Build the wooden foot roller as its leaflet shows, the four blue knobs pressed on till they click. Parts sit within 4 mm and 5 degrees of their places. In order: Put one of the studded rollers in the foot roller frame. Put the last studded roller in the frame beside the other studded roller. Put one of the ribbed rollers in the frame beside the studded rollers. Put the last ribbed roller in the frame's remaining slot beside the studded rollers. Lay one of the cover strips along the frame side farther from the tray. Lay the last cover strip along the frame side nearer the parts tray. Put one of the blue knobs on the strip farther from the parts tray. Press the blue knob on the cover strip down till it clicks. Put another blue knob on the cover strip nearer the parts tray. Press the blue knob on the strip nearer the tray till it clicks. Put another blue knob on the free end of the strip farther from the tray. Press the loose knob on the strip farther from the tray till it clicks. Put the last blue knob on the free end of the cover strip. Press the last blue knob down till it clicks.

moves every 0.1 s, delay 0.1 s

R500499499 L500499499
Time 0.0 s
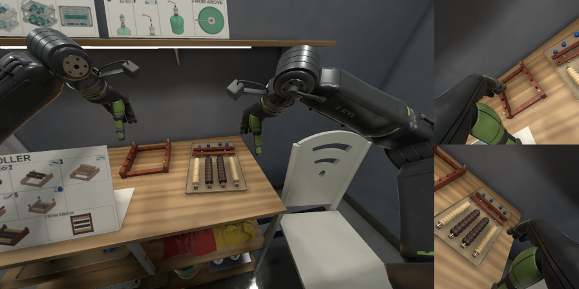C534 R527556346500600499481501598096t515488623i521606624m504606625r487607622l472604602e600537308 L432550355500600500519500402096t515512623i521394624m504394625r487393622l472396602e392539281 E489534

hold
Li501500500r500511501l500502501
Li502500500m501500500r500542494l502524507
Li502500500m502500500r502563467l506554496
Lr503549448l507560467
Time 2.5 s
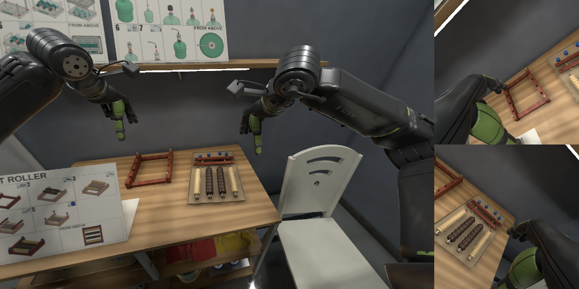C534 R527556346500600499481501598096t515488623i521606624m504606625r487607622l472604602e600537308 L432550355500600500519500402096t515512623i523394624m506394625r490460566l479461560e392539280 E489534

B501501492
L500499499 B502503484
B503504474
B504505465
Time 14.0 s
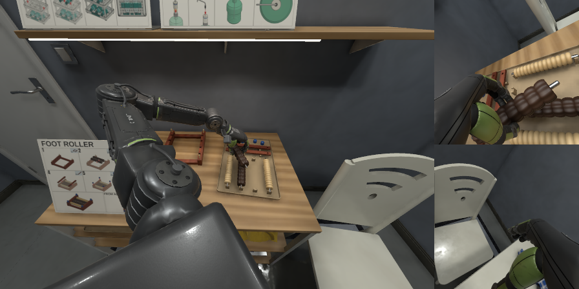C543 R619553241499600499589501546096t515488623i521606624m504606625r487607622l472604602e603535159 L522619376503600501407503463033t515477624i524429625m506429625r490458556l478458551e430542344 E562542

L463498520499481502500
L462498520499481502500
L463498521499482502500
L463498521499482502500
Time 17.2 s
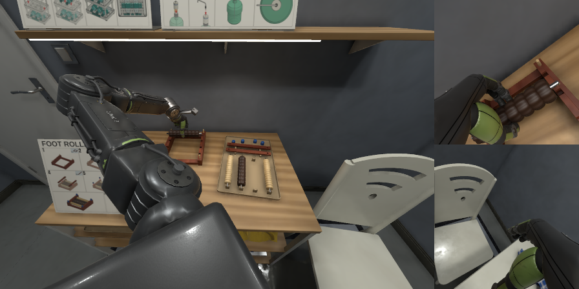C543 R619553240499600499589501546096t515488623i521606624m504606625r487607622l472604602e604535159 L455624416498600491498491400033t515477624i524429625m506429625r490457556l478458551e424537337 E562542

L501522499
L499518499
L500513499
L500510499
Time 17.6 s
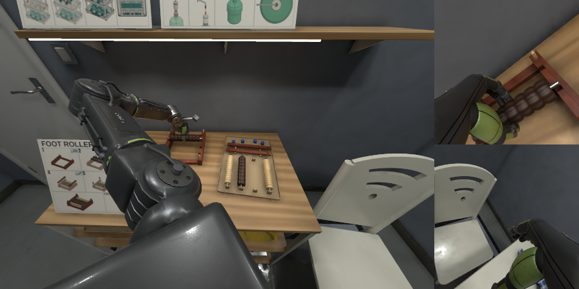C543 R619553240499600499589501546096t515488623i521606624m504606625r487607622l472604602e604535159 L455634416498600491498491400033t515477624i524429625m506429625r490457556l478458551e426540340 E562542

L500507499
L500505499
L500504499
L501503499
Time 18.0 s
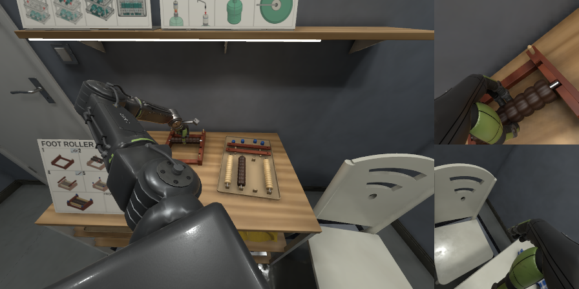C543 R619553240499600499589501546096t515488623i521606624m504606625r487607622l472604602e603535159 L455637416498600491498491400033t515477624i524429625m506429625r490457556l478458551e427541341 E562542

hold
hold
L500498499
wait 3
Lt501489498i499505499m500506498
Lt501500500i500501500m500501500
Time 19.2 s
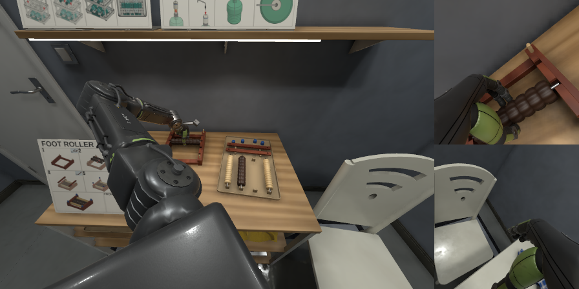C543 R619553240499600499589501546096t515488623i521606624m504606625r487607622l472604602e603535159 L455638416498600491498491400041t515481624i524425625m507425625r490457556l478458551e427541342 E562542

L500493499t500501500r500502504l500501504
L500481500l500501503
L504471498501504500500t500502500i500498500m500498500r500502506l501502505
L508467494501511500500t500502500i500497500l500500503
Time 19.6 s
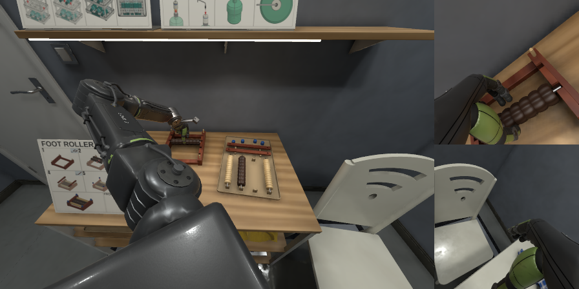C543 R619553240499600499589501546096t515488623i521606624m504606625r487607622l472604602e604535159 L456631416498600492495492400042t515482624i524425625m507424625r490459560l478460554e425539339 E562542

L515473489500516500500r500500504l500500503
L524483484501518499500r500500502l500500502
L530492480501519499500r500500502e494499493
L530496478501518500500r500500502l500500501e495502495
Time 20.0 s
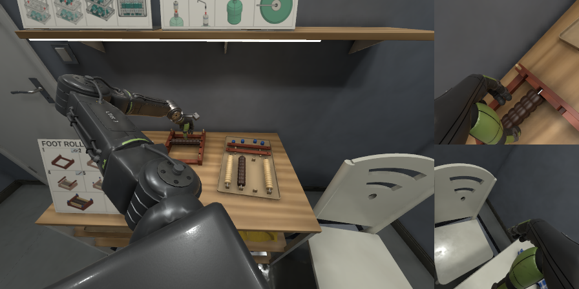C543 R619553241499600499589501546096t515488623i521606624m504606625r487607622l472604602e604535159 L465623410496600494470493405046t515483624i524423625m507423625r490459564l478460558e422536335 E562542

L531498478500518499500l501500501
L531499478500518499500
L531499478501519499500
L531499478501519499500l500501501
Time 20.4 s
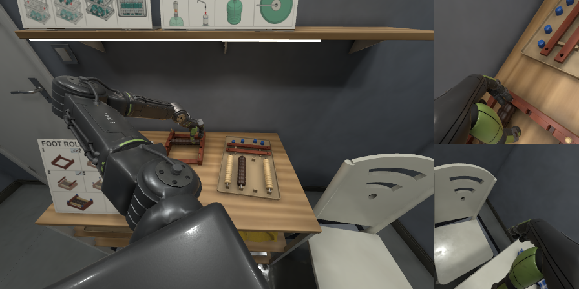C543 R619553241499600499589501546096t515488623i521606624m504606625r487607622l472604602e603535159 L478623400496600496445494417046t515483624i524423625m507423625r490459566l479460559e421536334 E562542

L531499479500518499500
L531500479500518499500
L531501478500518499500
L531500478500518499500
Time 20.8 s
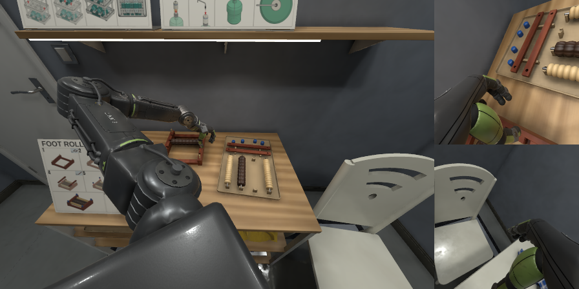C543 R619553241499600499589501546096t515488623i521606624m504606625r487607622l472604602e603535159 L491624391496600498424495435046t515483624i524423625m507423625r490459566l479461560e423537336 E562542

L530499478500518499500
L530499478500519499500
L530500478500519499500
L531500478500518499500
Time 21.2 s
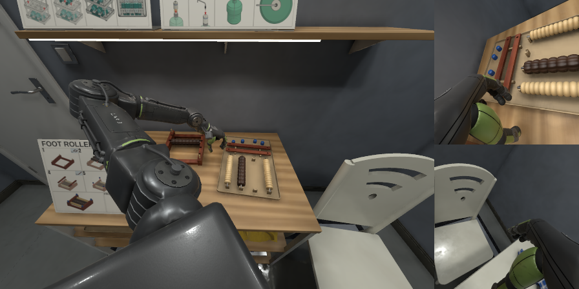C543 R619553241499600499589501546096t515488623i521606624m504606625r487607622l472604602e603535159 L504624382497600499409497459046t515483624i524423625m507423625r490459566l479461560e426540340 E562542

L531500479500518499500
L530499479500518499500
L530499478500518498500
L530500478500518499500
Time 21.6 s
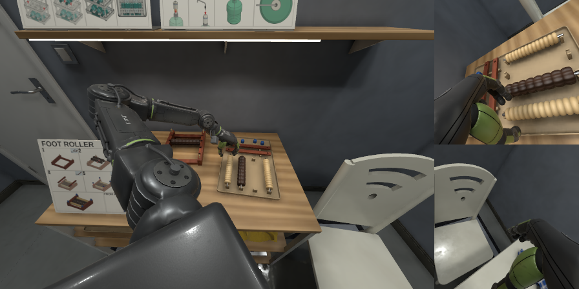C543 R619553241499600499589501546096t515488623i521606624m504606625r487607622l472604602e603535159 L517624373498600500401498485046t515483624i524423625m507423625r490459566l479461560e431544345 E562542

L530501479500518499500
L528501480500517499500
L523501483500514499500
L516502488500510499500
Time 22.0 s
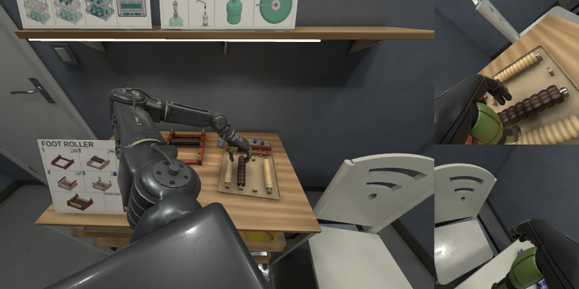C543 R619553241499600499589501546096t515488623i521606624m504606625r487607622l472604602e603535159 L529625365500600500401500510046t515483624i524423625m507423625r490459566l479461560e438549351 E562542

L509501493499506499500
hold
L500499498500500500500
hold
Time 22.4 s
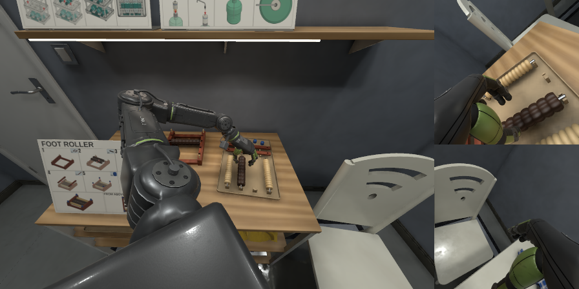C543 R619553241499600499589501546096t515488623i521606624m504606625r487607622l472604602e603535159 L532626363500600499401500515046t515483624i524423625m507423625r490459566l479461560e440551352 E562542

hold
L499506499
L499514499501500500500
L499520499
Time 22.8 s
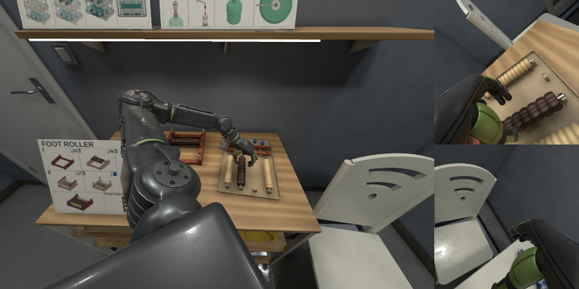C543 R619553241499600499589501546096t515488623i521606624m504606625r487607622l472604602e603535159 L531629363500600500401500515046t515483624i524423625m507423625r490459566l479461560e441551353 E562542

L500521499
L499519500
L500516499
L500512499
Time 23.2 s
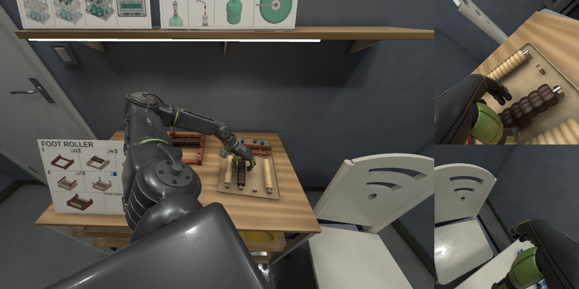C543 R619553241499600499589501546096t515488623i521606624m504606625r487607622l472604602e603535159 L531638363500600500401500515046t515483624i524423625m507423625r490459566l479461560e444553354 E562542

L499508499
L499504499
hold
hold
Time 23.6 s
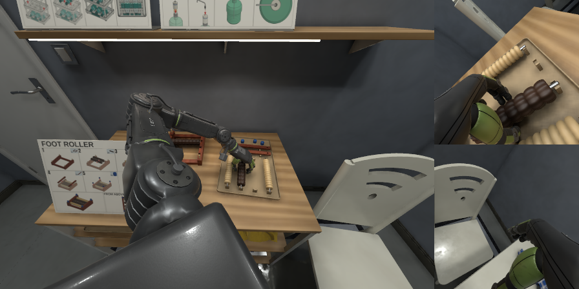C543 R619553241499600499589501546096t515488623i521606624m504606625r487607622l472604602e603535159 L531640363500600500401500515046t515483624i524423625m507423625r490459566l479461560e445554354 E562542

L500498499t500495500i500505500m500505500
hold
Lt500495500i500505500m500505500
Lt500496500i500504500m500505500
Lt500501500i500499500m500501500
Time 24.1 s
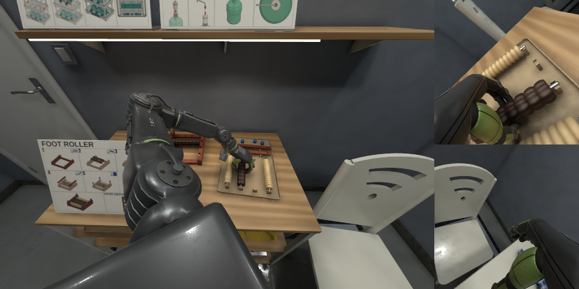C543 R619553241499600499589501546096t515488623i521606624m504606625r487607622l472604602e603535159 L531640363500600500401500515037t515479625i524427625m507428626r490459566l479461559e445554354 E562542

Lt500492498i500503499m500504498r500500499l500500499
Lt501483496i499507498m499508497r500500497l501500497
Lt502477494i499511498m499511496
L500496499r500500497l501499497
L500485499i499511498m500512496r500500497
L499471499500501500500l500500498
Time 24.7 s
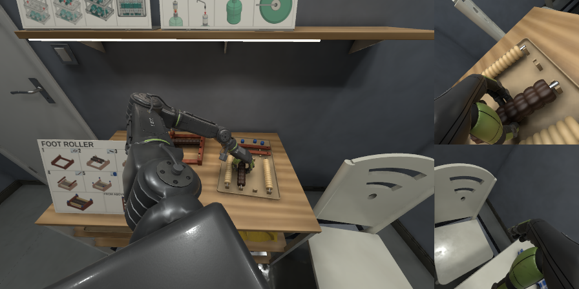C543 R619553241499600499589501546096t515488623i521606624m504606625r487607622l472604602e603535159 L531640363500600500401500515034t515477624i524429625m506429625r490459562l479461556e444553354 E562542

L494462501500506502500t502478494r500500497l500500498
L487461505501512503500
L477471510501516504500r500499497l500499498
L469483514501518504500e490498495
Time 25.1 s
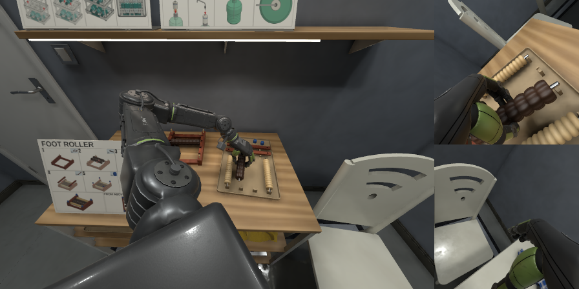C543 R619553241499600499589501546096t515488623i521606624m504606625r487607622l472604602e603535159 L527625365497600501404497527033t515477624i524429625m507429625r490459559l479460553e439550351 E562542

L464491516502519504500e492500495
L463495516502519504500r499499498l500499499
L463497515502519504500
L464498515503519504500
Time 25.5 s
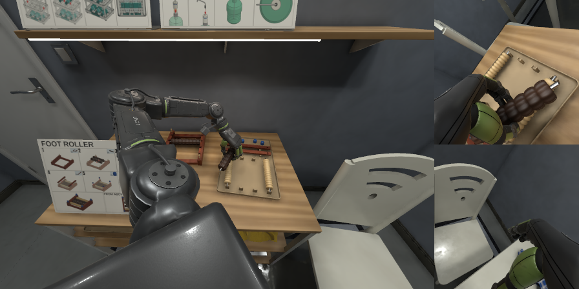C543 R619553241499600499589501546096t515488623i521606624m504606625r487607622l472604602e603535159 L512622373492600505415491553033t515477624i524429625m507429625r490458557l478459552e436549349 E562542

L464499516503519504500
L463499517503519504500
L463499516504520504500
L463498516504520504500
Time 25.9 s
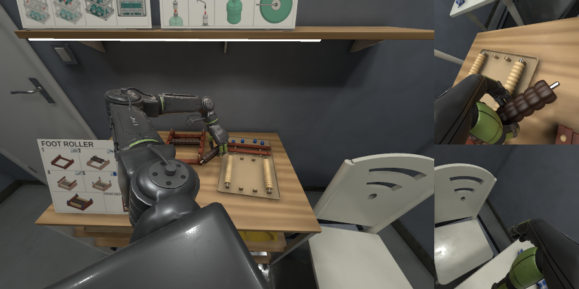C543 R619553241499600499589501546096t515488623i521606624m504606625r487607622l472604602e603535159 L496622381490599512435484574033t515477624i524429625m507429625r490458556l478459551e434548348 E562542

L463498515504519503500
L463498515504519502500
L462499516504519502500
L462499516505519503500
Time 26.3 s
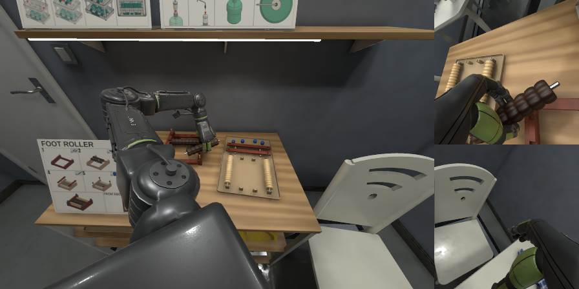C543 R619553240499600499589501546096t515488623i521606624m504606625r487607622l472604602e603535159 L480622388491597521459477588033t515477624i524429625m507429625r490458556l478459551e433547347 E562542

L463499516505519502500
L463499516505519501500
L464501515505518501500
L468503513504517501500e496501497
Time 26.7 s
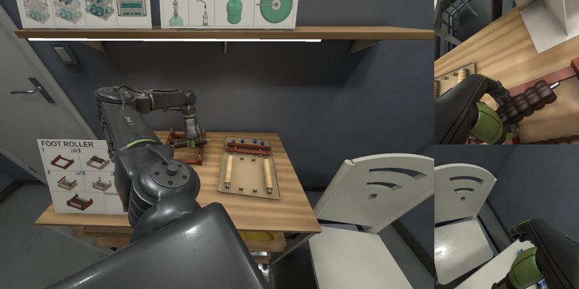C543 R619553240499600499589501546096t515488623i521606624m504606625r487607622l472604602e603535159 L464622396496595530486470594033t515477624i524429625m507429625r490458556l478459551e431545345 E562542

L476505510503513501500e497502497
L485505506503509500500
L493503502
hold
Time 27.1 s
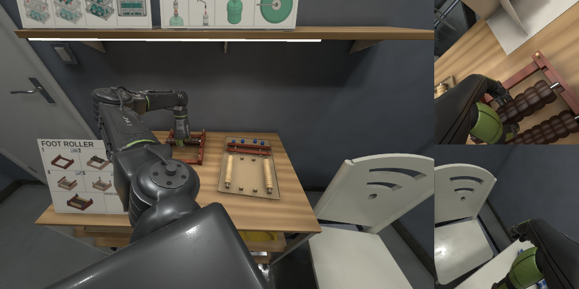C543 R619553240499600499589501546096t515488623i521606624m504606625r487607622l472604602e604535159 L455625400502594534503466594033t515477624i524429625m507429625r490458556l478459551e430546344 E562542

L501498499500500501500
hold
hold
L500506500
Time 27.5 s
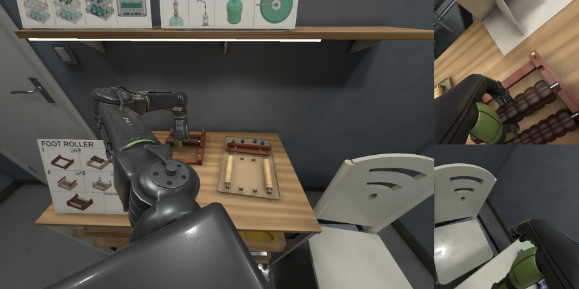C543 R619553240499600499589501546096t515488623i521606624m504606625r487607622l472604602e603535159 L455625401501594534503466594033t515477624i524429625m507429625r490458556l478459551e430546345 E562542

L500514502500499500500
L501518501
L501517500
L500513499
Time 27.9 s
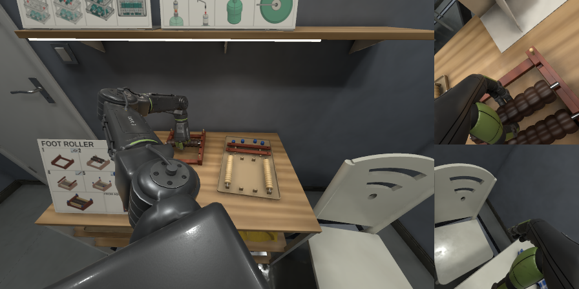C543 R619553240499600499589501546096t515488623i521606624m504606625r487607622l472604602e603535159 L455632401501594534502466594033t515477624i524429625m507429625r490458556l478459551e433548347 E562542

L500509499
L500507498
L500505499
L500504499
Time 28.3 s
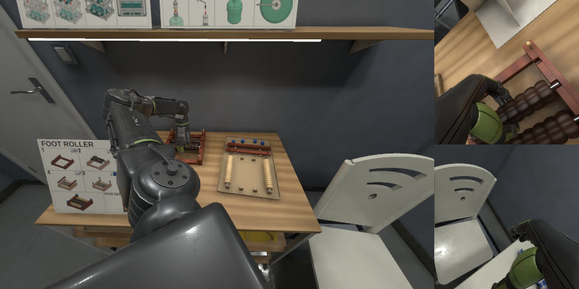C543 R619553240499600499589501546096t515488623i521606624m504606625r487607622l472604602e603535159 L455637401501594534502466594033t515477624i524429625m507429625r490458556l478459551e434549348 E562542

L500503499
hold
hold
hold
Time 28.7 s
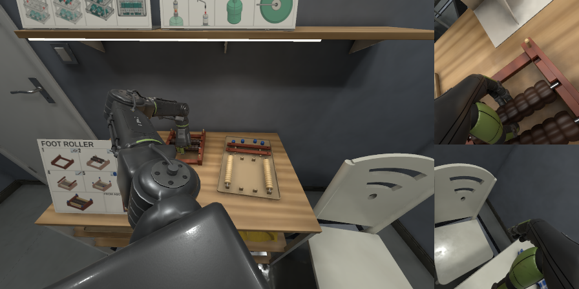C543 R619553240499600499589501546096t515488623i521606624m504606625r487607622l472604602e603535159 L455638401501594534502466594033t515477624i524429625m507429625r490458556l478459551e435549348 E562542

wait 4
Lt501489498i499505499m500506499
Lt499500500i500501500m500501500
Lt500502500i500498500m500498500
Lt500503500i500497500m500497500
hold
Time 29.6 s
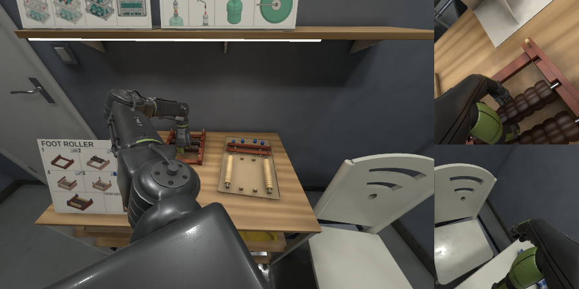C543 R619553240499600499589501546096t515488623i521606624m504606625r487607622l472604602e603535159 L455638401501594534502466594038t515479624i524427625m507427626r490458556l478459551e435549348 E562542

hold
Lt500501500r500500503l500501502
Lt500501500
L500492499r500501503l501502505
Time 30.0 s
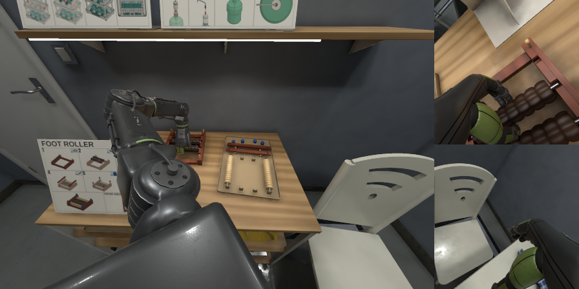C543 R619553240499600499589501546096t515488623i521606624m504606625r487607622l472604602e603535159 L455638401501594534502466594041t515481624i524425625m507425626r490458558l478459553e435549348 E562542

L500479499r501503504l501500503
L503470498500496500500t500499500i500501500m499501500r500501507l501501505
L507467495498488499500
L515473492496483499500m500501500
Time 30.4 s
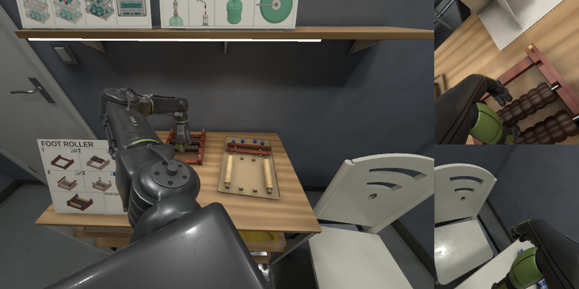C543 R619553240499600499589501546096t515488623i521606624m504606625r487607622l472604602e603535159 L456629401500594533498467594041t515481624i524426625m506426626r490460564l479461558e431547346 E562542

L523483488495482499500r500500501l500500501
L530492484495482499500
L531496483496481499500
L530498483496481499500
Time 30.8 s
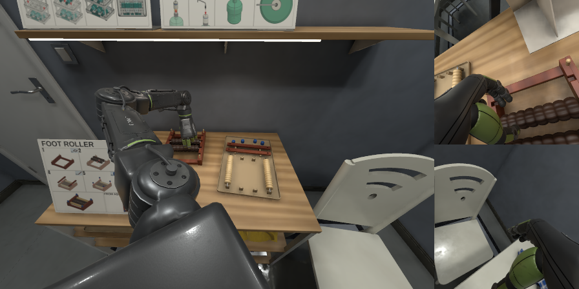C543 R619553240499600499589501546096t515488623i521606624m504606625r487607622l472604602e603535159 L465623395493596526472473592040t515480624i524426625m506426626r490460566l479461560e431546346 E562542

L530499483496481498500
L530500483496482497500
L530500483496482497500
L529499483496481497500
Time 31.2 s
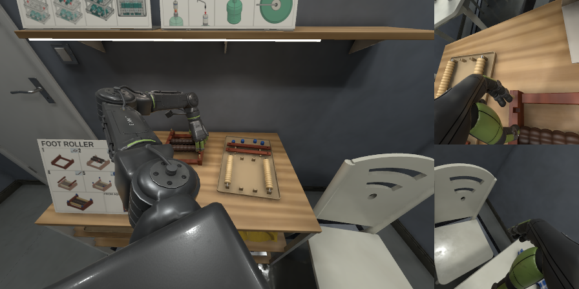C543 R619553240499600499589501546096t515488623i521606624m504606625r487607622l472604602e603535159 L478623388489598517447479582040t515480624i524426625m507426626r490460566l479461560e432547346 E562542

L529499483496481497500
L529499483497482496500
L529500483497482496500e496502497
L529499483497481496500
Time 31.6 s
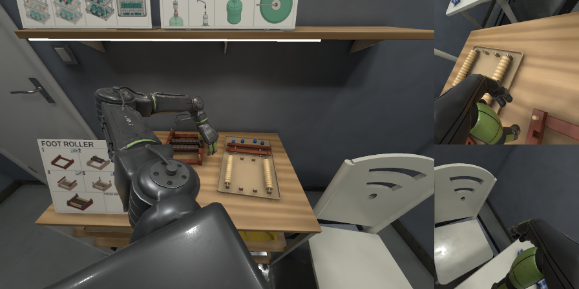C543 R619553241499600499589501546096t515488623i521606624m504606625r487607622l472604602e603535159 L491623380490599509425486565040t515480624i524426625m507426626r490460566l479461560e431547345 E562542

L529499483498481496500
L529499482498482496500
L529500482498482496500
L528500483499482495500
